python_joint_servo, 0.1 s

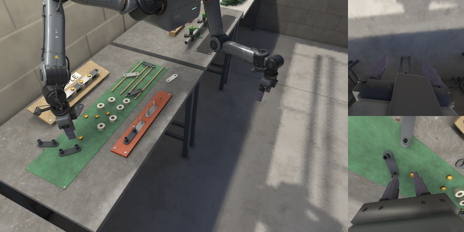R joints 34 121 -98 97 -27 20 17, 60 -719 922, 4 1 -100, -86 52 -3, 40. L joints 17 -2 -7 84 0 -101 7, 526 186 823, 0 0 -100, 0 -100 0, 94. Torso joints 468. Base. Camera 831 -975 1726, -45 54 -71, 76 65 2
right.servo_j([0.601, 2.107, -1.715, 1.688, -0.472, 0.351, 0.291])
right.gripper.move(0.040)
left.servo_j([0.294, -0.037, -0.117, 1.462, -0.004, -1.759, 0.126])
left.gripper.move(0.094)
torso.move(0.468)
base.move(0.000, 0.000, 0.000)

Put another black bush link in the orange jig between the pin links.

right.servo_j([0.648, 2.085, -1.812, 1.560, -0.434, 0.435, 0.373])
left.servo_j([0.294, -0.037, -0.118, 1.463, -0.004, -1.759, 0.127])
